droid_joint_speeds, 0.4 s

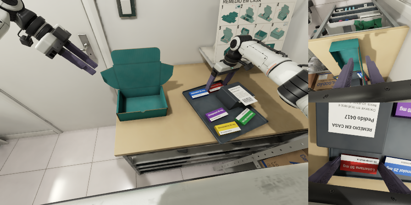R joints 72 39 -66 40 72 -87 -13, 591 -445 858, 0 0 -100, -20 98 0, 110. L joints 81 33 -58 55 99 -96 -67, 598 189 1051, -1 -55 -84, 100 0 -1, 36. Torso joints 391. Base. Head -8 52. Camera 144 -10 1353, 61 -9 -79, -14 -99 0

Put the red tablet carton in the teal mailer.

[0.00, 0.00, 0.00, 0.00, 0.00, 0.00, 0.00, 0.20, 0.00, 0.00, 0.00, 0.00, 0.00, 0.00, 0.00, 0.72, 0.000, 0.000, 0.000, 0.000, 0.00, 0.00]
